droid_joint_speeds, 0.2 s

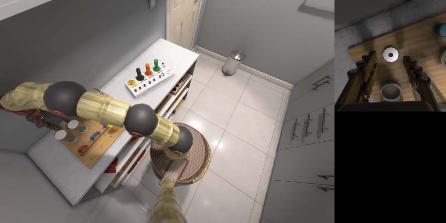R joints -23 42 19 55 0 64 42, 735 299 69, 0 0 -100, -32 -95 0, 52. Torso joints 174. Base. Camera 16 144 794, 24 -38 -89, -83 -55 1

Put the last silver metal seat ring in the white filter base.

[-0.01, 0.02, 0.00, -0.01, 0.00, 0.00, 0.01, 0.60, 0.000, 0.000, 0.000, 0.00]
